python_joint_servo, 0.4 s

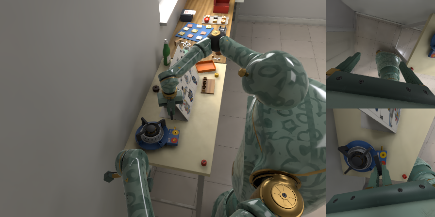R joints 97 50 -102 108 -122 94 -81, 464 -237 191, -1 0 -100, -93 -36 1, 9. L joints 106 51 -95 114 130 -109 97, 448 226 288, 0 0 -100, 0 -100 0, 110. Torso joints 309. Base. Camera 233 536 1102, 22 -64 -74, -96 -25 -7
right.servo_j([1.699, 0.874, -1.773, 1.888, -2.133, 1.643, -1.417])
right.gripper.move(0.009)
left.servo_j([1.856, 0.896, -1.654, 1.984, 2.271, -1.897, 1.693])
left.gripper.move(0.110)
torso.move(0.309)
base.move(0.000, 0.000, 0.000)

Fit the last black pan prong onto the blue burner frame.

right.servo_j([1.652, 0.621, -1.795, 1.680, -2.110, 1.574, -1.652])
right.gripper.move(0.001)
